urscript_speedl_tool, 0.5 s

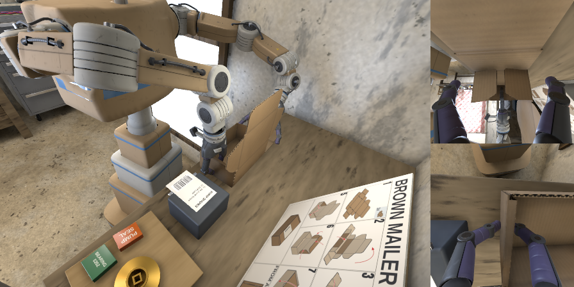R 28 490 437, 5 100 7, 63 -9 77, 4, tips 0 -9 144, 0 12 145. L 200 474 629, -48 67 -57, 77 0 -64, 126, tips 0 85 140, 0 -83 141. Base. Camera 1357, 4 65 76, 100 -7 0

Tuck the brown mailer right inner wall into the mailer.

speedl(in_tool([0.002, 0.017, -0.013, 0.18, -0.05, 0.00]), a=5) # right
rq_move(236) # right
set_thumb([0.000, -0.023, 0.009]) # right
set_index([0.000, 0.033, 0.011]) # right
speedl(in_tool([-0.001, -0.001, -0.001, 0.00, 0.00, 0.00]), a=5) # left
rq_move(8) # left
set_thumb([0.000, -0.029, 0.011]) # left
set_index([0.000, 0.031, 0.011]) # left
set_base([0.000, 0.000, 0.000])
